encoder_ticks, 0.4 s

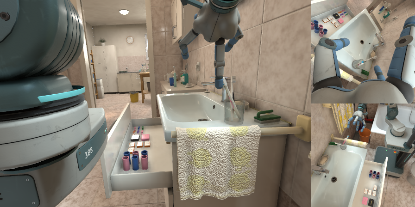R joints 48 -59 10 118 -58 16 44, 474 216 1034, 8 84 -53, 99 -1 12, 108, tips 0 -62 157, 124 0 138, 0 65 158, -124 0 138. Torso joints 535. Camera 300 -293 995, 2 97 -22, 100 -3 -5
2595,1377,2160,3388,1391,2234,2553,108,0,-62,157,124,0,138,0,65,158,-124,0,138,535

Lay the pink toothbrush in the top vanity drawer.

2560,1385,2229,3320,1535,2275,2295,73,0,-43,157,124,0,138,0,46,158,-124,0,138,535
